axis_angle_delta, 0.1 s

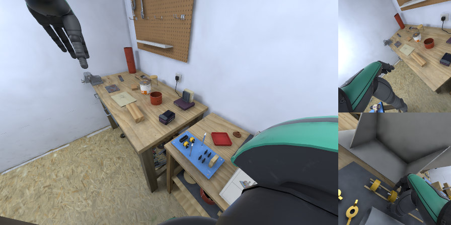R 35 -600 32, -1 0 -100, -17 98 0, 24, tips 15 19 124, 15 74 125, 6 43 74, -10 41 66, -22 39 60. L 497 -7 544, 0 0 -100, -100 0 0, 96, tips 15 12 123, 21 -106 124, 4 -106 125, -13 -107 122, -28 -104 102. Base. Head -30 38. Camera 79 -43 625, 68 -39 -62, -50 -87 0

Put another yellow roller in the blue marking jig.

right position: 0.0 0.0 0.0; gripper: 1.8; thumb: 0.0 0.5 0.0; index: 0.0 -0.5 0.0; middle: 0.0 0.0 0.0; ring: 0.0 0.0 0.0; little: 0.0 0.0 0.0
left position: 0.0 0.0 0.0
